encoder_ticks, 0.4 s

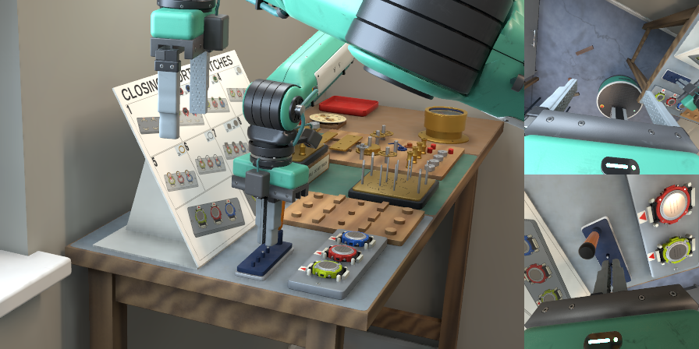R joints 100 27 -113 99 -83 71 2, 581 -97 46, 0 0 -100, -92 40 0, 5. L joints 117 37 -100 86 -69 97 -132, 629 217 309, 0 0 -100, 0 -100 0, 110. Torso joints 580. Base. Camera 373 1141 545, 17 -94 -30, -98 -19 4
3191,2355,760,3170,1100,2851,2072,5,3377,2474,905,3030,1258,3156,549,110,580,0,0,2048

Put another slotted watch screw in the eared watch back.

3179,2344,758,3159,1093,2844,2074,7,3377,2474,905,3030,1258,3156,549,110,580,0,0,2048
